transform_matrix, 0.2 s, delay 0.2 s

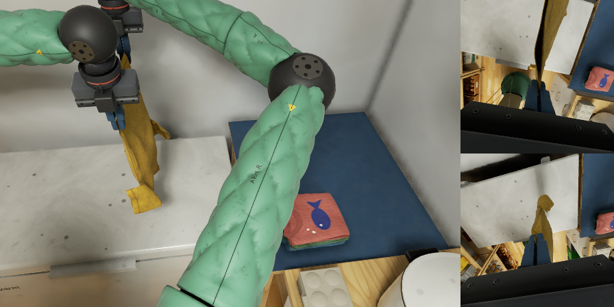R 844 -111 461, -10 -1 -99, 10 -99 0, 3. L 598 -136 462, 12 1 -99, 10 -100 0, 3. Camera 49 -332 945, 69 -5 -73, -4 -100 3
right matrix: 0.989 0.100 -0.105 0.844 0.100 -0.995 -0.013 -0.111 -0.106 0.002 -0.994 0.461; gripper: 0.003
left matrix: 0.988 0.097 0.123 0.598 0.096 -0.995 0.007 -0.136 0.123 0.004 -0.992 0.462; gripper: 0.003

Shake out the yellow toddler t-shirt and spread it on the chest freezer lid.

right matrix: 0.989 0.105 -0.106 0.850 0.105 -0.994 -0.007 -0.138 -0.107 -0.005 -0.994 0.444; gripper: 0.000
left matrix: 0.988 0.100 0.117 0.605 0.099 -0.995 0.019 -0.165 0.118 -0.008 -0.993 0.444; gripper: 0.000
